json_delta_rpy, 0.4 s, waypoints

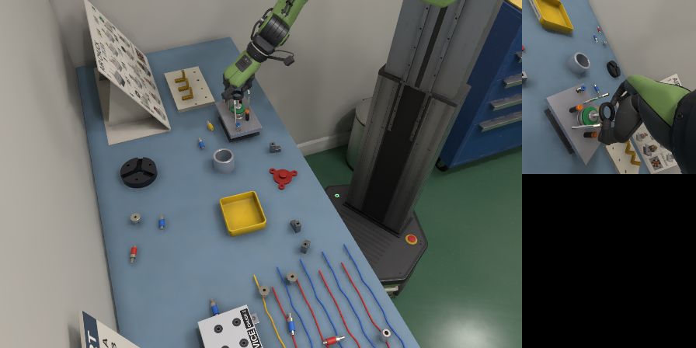R 339 -392 123, -5 -32 -95, 99 -14 0, 20, tips 17 22 107, 17 70 108, 6 44 65, -10 42 57. Base. Camera 1074 300 927, -51 -41 -76, -63 78 1

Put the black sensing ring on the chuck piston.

{"arm": {"position": {"x": 0.1, "y": 0.2, "z": -7.9}, "grip": 0.05, "thumb": {"thumb_x": -0.7, "thumb_y": 3.1, "thumb_z": -1.4}, "index": {"index_x": 0.7, "index_y": -4.4, "index_z": -1.2}, "middle": {"middle_x": 0.0, "middle_y": 0.1, "middle_z": 0.0}, "ring": {"ring_x": 0.0, "ring_y": -0.7, "ring_z": 0.7}}}
